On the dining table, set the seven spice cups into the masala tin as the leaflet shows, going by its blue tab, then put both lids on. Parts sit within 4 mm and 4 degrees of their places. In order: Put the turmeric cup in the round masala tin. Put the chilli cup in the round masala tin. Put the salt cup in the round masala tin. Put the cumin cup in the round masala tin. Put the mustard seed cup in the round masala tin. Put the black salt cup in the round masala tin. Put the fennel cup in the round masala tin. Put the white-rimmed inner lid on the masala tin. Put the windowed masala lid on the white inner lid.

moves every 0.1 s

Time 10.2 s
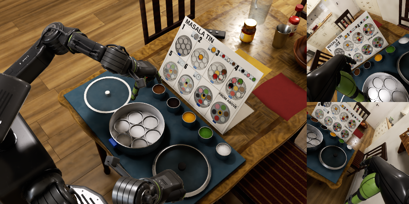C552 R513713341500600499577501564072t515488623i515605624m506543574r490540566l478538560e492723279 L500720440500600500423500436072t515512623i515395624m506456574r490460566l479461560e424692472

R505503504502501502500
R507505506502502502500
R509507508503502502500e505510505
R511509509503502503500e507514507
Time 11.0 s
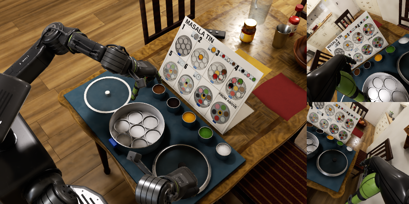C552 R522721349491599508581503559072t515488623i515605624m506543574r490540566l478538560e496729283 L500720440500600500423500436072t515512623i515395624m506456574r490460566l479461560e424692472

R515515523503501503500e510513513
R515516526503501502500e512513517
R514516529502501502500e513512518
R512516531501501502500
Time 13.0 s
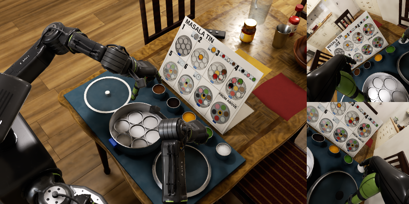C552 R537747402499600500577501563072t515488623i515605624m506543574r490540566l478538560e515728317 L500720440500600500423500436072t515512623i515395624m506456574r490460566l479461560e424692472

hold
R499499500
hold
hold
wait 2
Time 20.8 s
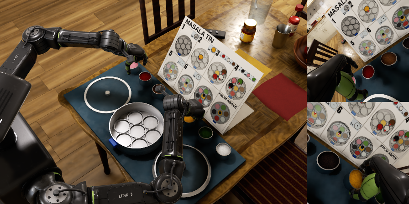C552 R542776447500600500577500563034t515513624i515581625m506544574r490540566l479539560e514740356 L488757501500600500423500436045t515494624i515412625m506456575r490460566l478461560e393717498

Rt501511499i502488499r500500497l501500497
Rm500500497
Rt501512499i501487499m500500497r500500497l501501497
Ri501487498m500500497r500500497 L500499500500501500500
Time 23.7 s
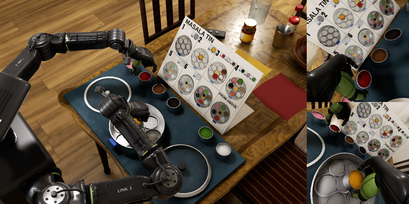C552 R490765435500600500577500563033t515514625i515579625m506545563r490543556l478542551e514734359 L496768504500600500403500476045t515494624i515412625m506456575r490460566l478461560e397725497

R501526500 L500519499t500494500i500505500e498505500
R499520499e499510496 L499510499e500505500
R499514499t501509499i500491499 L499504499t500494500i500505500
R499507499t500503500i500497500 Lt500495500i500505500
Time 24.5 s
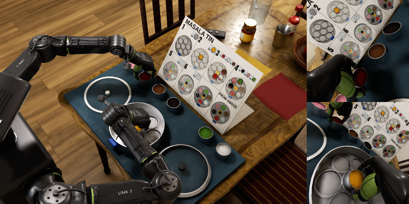C552 R490775436500600500577500563038t515511625i515582625m506545563r490543556l478542551e514740357 L496774504500600501403500476034t515487624i515420625m506456574r490460566l478461560e397727497

Rt500497500i500503500m500498507l500499503 Lt501489499i502511499r500500497
Rt500499500i500501500m500498508r500498507l501498505 Li501511499m500500497l501500497
Rm500500506r500500504l501499502 Lt501487499i501512499m500500497r500500497
R499497499t500501500m500501504r500500502l501498504 L499498499m500500497r500500497l501500497
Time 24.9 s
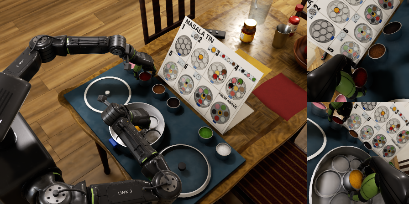C552 R490775436500600500577500563041t515508625i515585625m506543571r490541562l478540555e514740357 L496774504500600500403500476033t515486624i515421626m506456570r490460563l479461557e397727497

R499485499m500501503r500500502 L499492499m500500497r500500497
R502472499t500498500i500502500 L500483499i501513498m500500497r500500497l500500498
R513465495r500500502l500500502 L500470499500502499500m500500497r500499497l500500498
R527468490500501500500r500500502 L499461495500505499500
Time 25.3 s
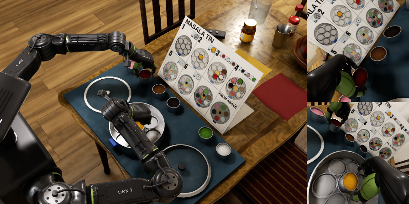C552 R493766435500600500577500563043t515507625i515587625m506543574r490541564l479539558e515735357 L496768504500600500403500477032t515486625i515421625m506456567r490460559l479461554e397725497

R541481486500502500500 L495462482500508500500i501512499m500500497r500499498l500499498
R550494483r500499501e506494464 L491469468500510500500
R553501482500501500500r500499501e504496464 L488483458500512500500
R553501482500502499500 L487494452500513500500m500499498r499499499l500499499
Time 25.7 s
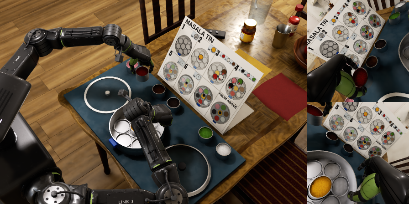C552 R513761428500600500579500562044t515506625i515587625m506543574r490540566l478539559e517731343 L493756492501600501400501491032t515486625i515421626m506456564r490459557l479460552e394720498

R552502483500502499500 L486501449500513501500e497500501
R552502483500502500500 L486501450499513501500e497500501
R553502483500502500500 L486501450499513500500r500499499l500499499
R553502483501502499500 L486501450499513500500
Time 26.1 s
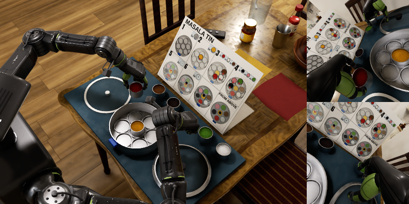C552 R536763421499600499580501560044t515506625i515587625m506543574r490540566l478539559e517731332 L488756470501600501401501511033t515486625i515421626m506455562r490458556l478459551e393720498

R552502483501502499500 L486501450499513500500
R551502483500502499500 L486501450500513500500e508499497
R550502484 L486501450500513501500e511496496
R548501485500501499500e500498499 L486500451499513501500
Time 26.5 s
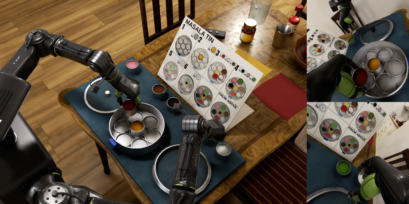C552 R556764415500600499582501558044t515506625i515587625m506543574r490540566l478539559e517731328 L483757451501600501404500528033t515486625i515421626m506455562r490458556l478458551e396720497

R538500488 L486501453499512500500
R527498492501501499500 L487500456500510500500
R512500496 L489501464500507500500
L492499475499505500500
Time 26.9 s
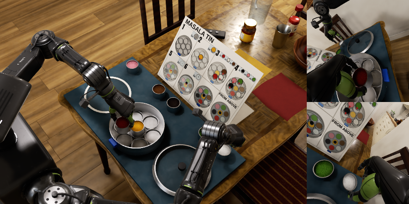C552 R572765410500600500582500557044t515506625i515587625m506543574r490540566l478539559e517731329 L477758431500600501410500543033t515486625i515421626m506455562r490458556l478458551e403719495

R499498500 L495499487
hold
hold
hold
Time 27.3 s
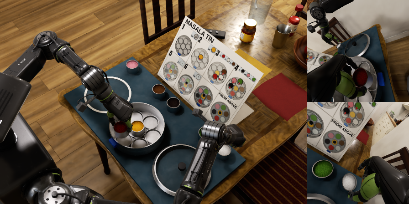C552 R572765410500600500582500557044t515506625i515587625m506543574r490540566l478539559e517731329 L476758426500600500411500546033t515486625i515421626m506455562r490458556l478458551e404720494

hold
hold
R498498501 L498499501
hold
R498498501 L498499501
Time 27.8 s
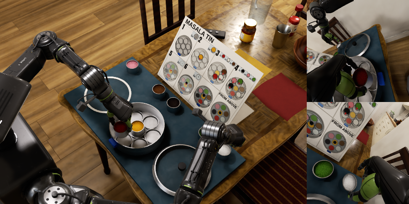C552 R572765410500600500582500557044t515506625i515587625m506543574r490540566l478539559e517731329 L476758427500600500411500546033t515486625i515421626m506455562r490458556l478458551e404720494

hold
hold
R498510500 L501511500
R497521499 L503524499
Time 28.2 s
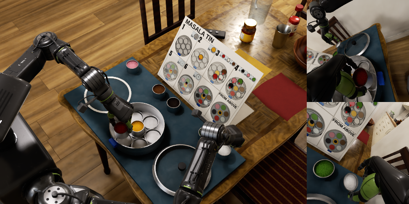C552 R571768410500600500582500557044t515506625i515587625m506543574r490540566l478539559e517731329 L476762427500600500411500546033t515486625i515421626m506455562r490458556l478458551e404721494

R498525499 L502528499
R498520500t500504500i500494500 L500525500
R498512500 L499520500
R498504500 L498515500501499499500t501491499i501509499
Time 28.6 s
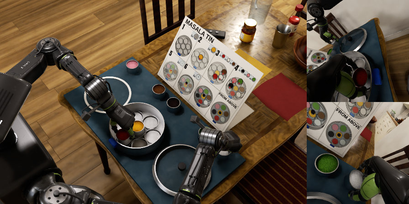C552 R571776410500600500582500557039t515509625i515582625m506543574r490540566l478539559e516735328 L477772427500600500411500545033t515486625i515421626m506455562r490458556l478458551e404728494

Rt500503500i500495500 L498507500t500497500i500503500
Rt500503500i500499500 L499502500500500500500t500501500i500499500
R499499500t500503500 Lt500503500i500497500
R499500500t500504500i500502500 Lt500505500i500495500
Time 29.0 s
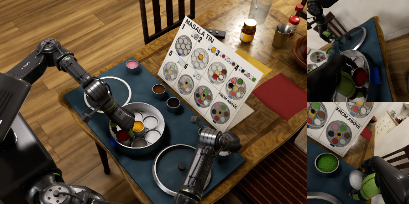C552 R571776410500600500582500557036t515511625i515581625m506543574r490540566l478539559e516735328 L477774427500600500411500545037t515489625i515419626m506455562r490458556l478458551e404729494

Rt500499500i500499500 Lt500505500i500494500m500501505r500500503l500502504
Rt500504500i500494500m500500499r500500499 Lt500503500i500497500m500501506r500501504l500501503
Rt500508499i500489499m500500497r500500497l501501498 Lt500501500m500500506r500502507l501502506
R499498500t501511499i501488499 Lm500500506r500500504
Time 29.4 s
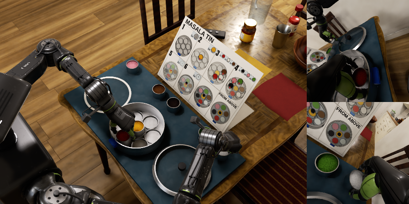C552 R571776410500600500582500557033t515513624i515579625m506544572r490540564l479539558e516735328 L477774427500600500411500545042t515492625i515414626m506456569r490459561l478460556e404729494

Rm500500497r500500497l501501497 L499496500m500500506r500500504l500500503
Rt500513499i501488499m500500497r500500497 L499485500t500499500r500500502l500500502
R499497500m500500497r500500497l500500498 L499474502500499500500t500502500i500498500r500500502
R499490500m500500497r500500497l500500498 L500466512500494500500r500500502
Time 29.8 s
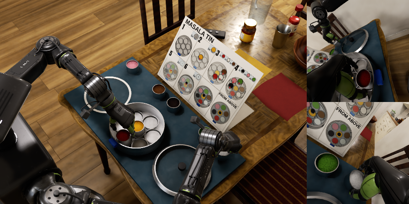C552 R571776409500600500582500557033t515513625i515579625m506544569r490540561l479540555e516735328 L477767427500600500410500544043t515493625i515414626m506456574r490459564l478461558e404726494

R499482500m500500497r500500497l500500498e500497501 L502466524500487500500l501500501e490478505
R497470500e502487502 L504477535500483500500r500501501e485483505
R494462501i501487498m500500497r500501497l500501498 L505490541500482500500r500501501
R482462502500501500500 L505497543500482500500l500500501
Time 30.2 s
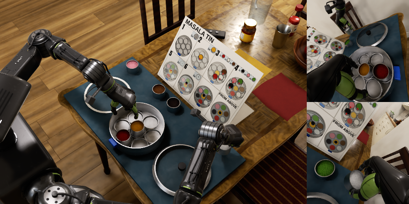C552 R570763410500600500583500556033t515513625i515579625m506544565r490540558l479540553e517731328 L479758443500600500402500520045t515494625i515413626m506456574r490460566l479461559e398720496

R467470504 L505498542501482500500
R457482505t501512499m500501498r500501499l500501498 L505498540501481500500
R451494505 L505498539501481499500
R448500506499500501500 L505498539500481499500
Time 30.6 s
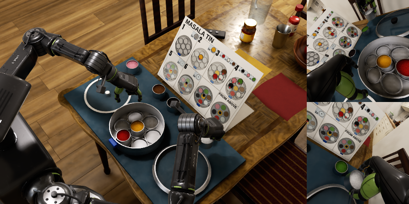C552 R551757412501600500583499556033t515513625i515578625m506545563r490541556l478542551e517729326 L482758460500600500400500492045t515494625i515413626m506456574r490460566l479461560e393719498

R448501506i502488499r499502499 L505498539500482500500
R448502506e501499503 L505498539501482500500
R448502506 L505498539501481500500e499495500
R448501506 L505498540501481500500
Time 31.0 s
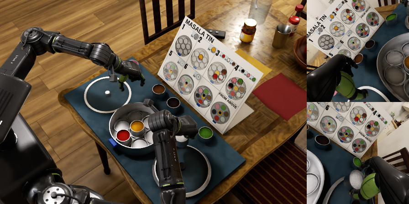C552 R529758415500600500583500556033t515513625i516578626m506545563r490543556l478542551e517729327 L485757478500600500407500464045t515494625i515413626m506456574r490460566l479461560e391719499

R448500506500501501500 L506497542501482499500
R448503506 L506499543500482500500
R448502506 L506498543500483500500
R450501506 L505498535501487500500
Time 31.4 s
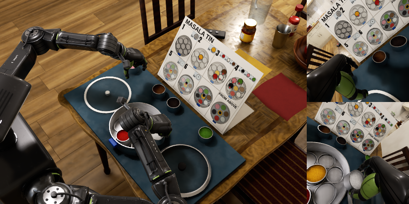C552 R509759417500600500584500555033t515513625i516578626m506545563r490543556l478542551e518730335 L487757494500600500417500444045t515494625i515413626m506456574r490460566l479461560e392718498

R453500505e500496530 L503498525501491500500
R462500504e499488526 L501498513501495500500
R473500503e500484517
R486499501 L499499500
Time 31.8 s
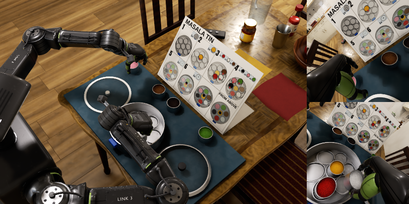C552 R493759419500600500584500555033t515513625i516578626m506545563r490543556l478542551e518726346 L488757501500600500422500437045t515494625i515413626m506456574r490460566l479461560e394718498

hold
R500499499 L500499499
hold
Rt502513498i500488498
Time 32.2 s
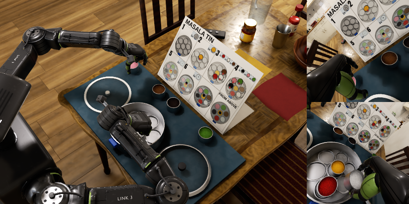C552 R492760419499600500584501555033t515513625i516578626m506545563r490543556l478542551e518725346 L488757502500600501422500437045t515494625i515413626m506456574r490460566l479461560e394718498

hold
hold
R500499499 L500498498
hold
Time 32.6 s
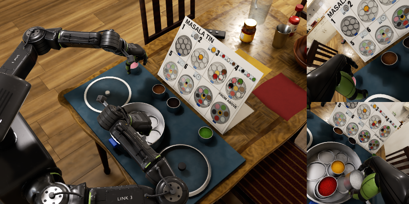C552 R492760419499600500584501555033t516513624i514578625m506545563r490543556l478542551e518725346 L488757501500600501422500437045t515494625i515413626m506456574r490460566l479461560e394718498

hold
hold
R499512500e500497498
R499524501500501499500t500512499e500500499
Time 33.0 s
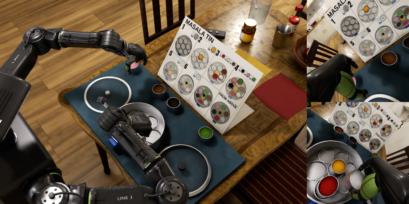C552 R492763419499600499584501555033t516513624i514578625m506545563r490543556l478542551e518725346 L488757501500600501422500437045t515494625i515413626m506456574r490460566l479461560e394718498

R500528500e500509498
R499526499e500513497
R499521499
R499514499t500510499i501491499
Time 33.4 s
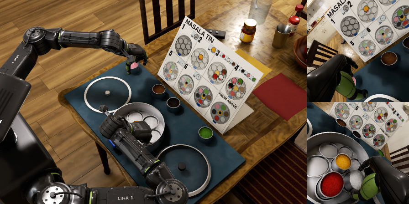C552 R492774419500600499584500554034t515513624i514578625m506545563r490543556l478542551e518729345 L488757501500600501422500437045t515494625i515413626m506456574r490460566l479461560e394718498

R499507500t500503500i500497500
R500503500t500499500i500501500
R500500500t500497500i500503500
R500500499500501500500t500495500i500505500
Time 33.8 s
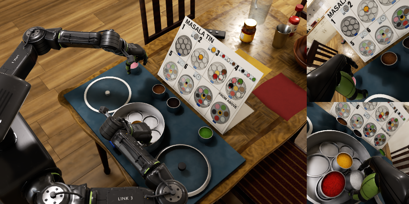C552 R492775419500600500584500554037t515510624i514580625m506545563r490543556l478542551e517730345 L488757501500600501422500437045t515494625i515413626m506456574r490460566l479461560e394718498

Ri500506500m500499505r500498504l500499504
Rt500498500m500498507r500499504l500499503
R499496500i501502500m500499509r500498507l501498506 L500500498
R499485500t500501500m500500506r500500504l500500503 L508502493500502499500
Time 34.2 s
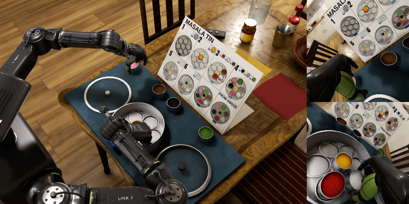C552 R492774419500600500584500554042t515507624i515585625m506543571r490541562l478540555e517730345 L489757501500600501422500437045t515494625i515413626m506456574r490460566l479461560e394718498

R501473499t500498500i501502500m500501504r500500503l500501503 L517504487500505499500
R511466496500499500500t500498500r500500502l500500502 L526506481500508500500e523501491
R524466492i500502500r500500502 L532508477500511500500e528501488
R537476488500498500500m500500501 L534508476500512500500
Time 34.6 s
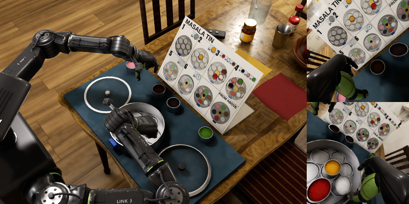C552 R498762418500600500584500554045t515506624i515587625m506544573r490541564l478540558e518724341 L499760494500600500416500446045t515494625i515413626m506456574r490460566l479461560e403719494

R546489486500497500500r500500502l501500501 L531508477500511499500
R551495486501498500500r500499501l501500501e497497459 L525505482500509499500
R552498486501498499500r500499501 L517504487500506499500
R551497486501497499500l500499501 L508502493
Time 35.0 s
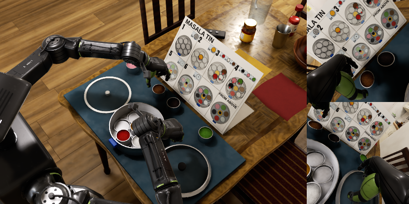C552 R522760411500600500582500558045t515506624i515588625m506544574r490540566l479540559e517722324 L511764486500600500409500459045t515494625i515413626m506456574r490460566l479461560e412720489

R550498486
R550497486500498499500
R551498486500498499500
R551498487500498500500
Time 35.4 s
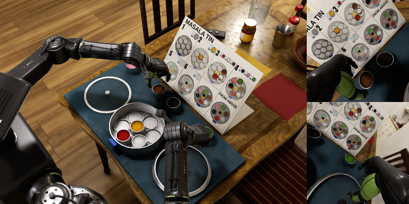C552 R545759405500600500580500560045t515506624i515588625m506544574r490540566l478539560e515723316 L511764485501600500409501458045t515494625i515413626m506456574r490460566l479461560e413721489

R550497486500498500500
R548497487501498499500
R545497488501498499500
R536498490500498499500e502497505
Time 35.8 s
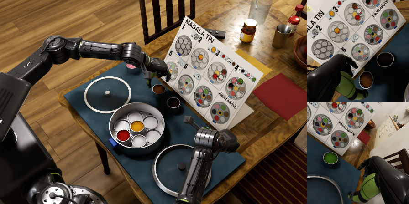C552 R566759400499600501578500563045t515506624i515588625m506544574r490540566l478539560e515724316 L511764485501600500409501458045t515494625i515413626m506456574r490460566l479461560e413721489

R525498493
R513497496
hold
hold
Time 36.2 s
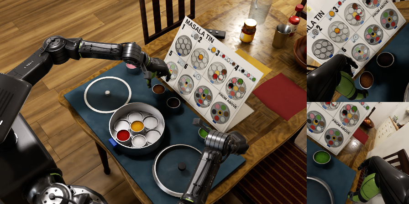C552 R571758398500600500577500564045t515506624i515588625m506544574r490540566l478539560e515723317 L511763486501600500409501458045t515494625i515413626m506456574r490460566l479461560e413721489

hold
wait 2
R498499501
L498499501
hold
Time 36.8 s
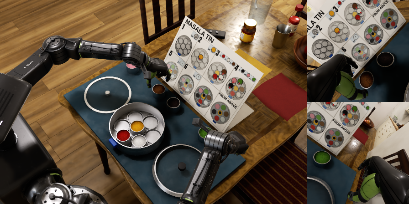C552 R571759398500600500577500563045t515506624i515588625m506544574r490540566l478539560e515723317 L511764486501600500409501458045t515494625i515413626m506456574r490460566l479461560e413721489

hold
hold
L499511500
L500522500500500501500
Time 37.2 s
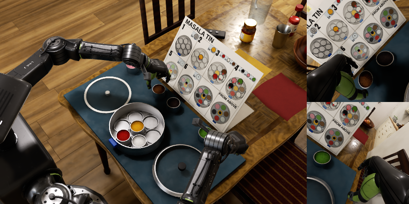C552 R571759398500600500577499563045t515506624i515588625m506544574r490540566l478539560e515723317 L511767486500600500409500458045t515494625i515413626m506456574r490460566l479461560e413722489

L500524500
L499519500t500496500i500503500
L498511500
L498504500
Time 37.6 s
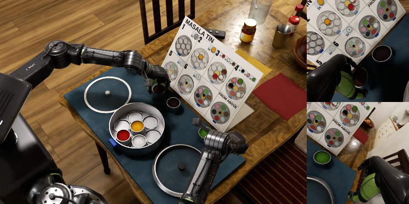C552 R571759398500600500577500563045t515506624i515588625m506544574r490540566l478539560e515723317 L511774486500600500409500458040t515491625i515415626m506456574r490460566l479461560e413727489

L499500500t500497500i500503500
L499500500t500497500i500504500
Lt500497500
Lt500497500i500504500
L499499500t500497500i500505500
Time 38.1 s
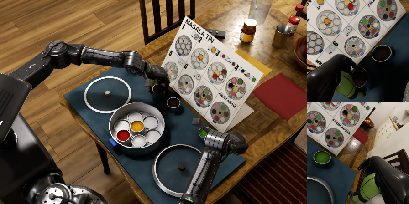C552 R571759398500600500577500563045t515506624i515588625m506544574r490540566l478539560e515723317 L511775486500600500409500458035t515488625i515419626m506456574r490460566l479461560e413727489

Lt500502500
Lt501498500i501503500
Lt501492499i501506499m500500498r500500498l500500498
Lt501487499i502510499m500500497r500500497
Lm500500497l501500497
L499497500t500487498i501512498m500500497r500500497
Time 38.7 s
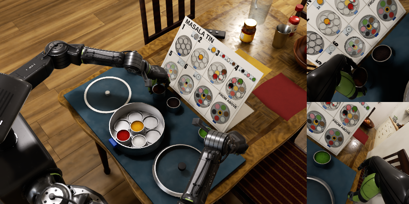C552 R571759398500600500577500563045t515506624i515588625m506544574r490540566l478539560e515723317 L511775486500600500409500458033t515487624i516421626m506456571r490460563l479461557e413727489

L499490500m500500497r500500497l501499498
L499479500499499500500t500488499i500513498m500500497r500500497l501500498e500486500
L498466498500495500500t501488499m500500497r500500497l500500498
L497458495500489500500
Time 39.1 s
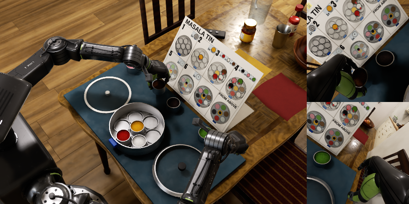C552 R571759398500600500577500563045t515506624i515588625m506544574r490540566l478539560e515723317 L511765485500600500411499453033t515487624i514422625m506456567r490460560l479460555e413722489

L497464480500484500500t501487499m500500497r500499497l500500498
L496475466500482500500
L495489458500481500500i502512499m500500497r500499498l500499498
L494497457500481500500
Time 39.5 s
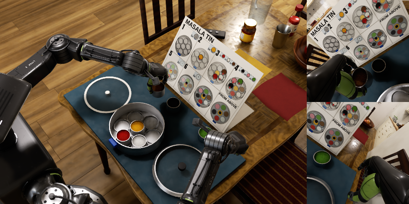C552 R571759398500600500577500563045t515506624i515588625m506544574r490540566l478539560e515723317 L510756471500600499427500431033t515487624i515421625m506456564r490459558l479460552e419715484

L493501457501481500500
L494501457501481500500m500499499r499499499l500499499
L494501456500481500500e526496472
L494501456500481500500e526496469
